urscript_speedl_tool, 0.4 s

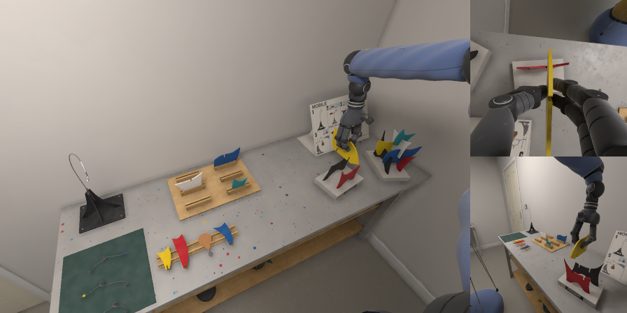R 503 672 780, 6 97 -23, -90 -4 -43, 0, tips 0 -11 176, 15 11 178, -15 12 178. Base. Head -15 43. Camera 922, 0 69 73, 100 0 0

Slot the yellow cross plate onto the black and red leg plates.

speedl(in_tool([0.004, -0.122, 0.106, 0.04, 0.05, -0.23]), a=5)
rq_move(255)
set_thumb([0.000, 0.000, 0.000])
set_index([0.000, 0.000, 0.000])
set_middle([0.000, 0.000, 0.000])
set_base([0.000, 0.000, 0.000])
set_head([0.00, 0.00])
